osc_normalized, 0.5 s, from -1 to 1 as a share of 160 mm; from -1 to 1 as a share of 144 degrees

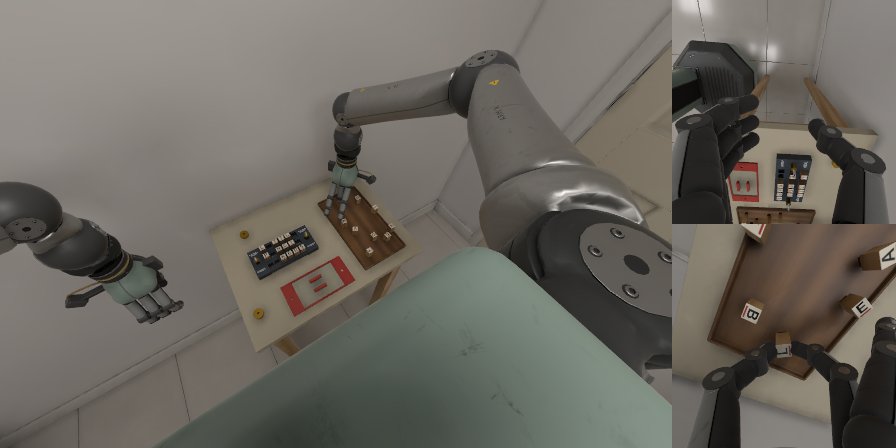R 569 -348 856, -4 4 -100, -57 82 5, 10, tips 0 -15 144, 23 93 137, 0 13 146, -23 94 136. L 472 199 948, 0 0 -100, 100 0 0, 52, tips 0 35 145, 23 -34 147, 0 -34 147, -23 -34 147. Base. Head -31 56. Camera 117 -38 1500, 48 -29 -83, -52 -85 0

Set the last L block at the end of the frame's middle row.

[-0.078, 0.305, 0.232, 0.016, 0.011, 0.090, 1.00, 0.000, 0.000, 0.000, 0.000, -0.030, 0.020, 0.000, 0.000, 0.000, 0.000, -0.067, 0.036, -0.001, -0.002, 0.001, 0.000, 0.000, 0.000, 0.18, 0.000, 0.000, 0.000, 0.000, 0.000, 0.000, 0.000, 0.000, 0.000, 0.000, 0.000, 0.000, 0.000, 0.000, 0.000, 0.000, 0.000]
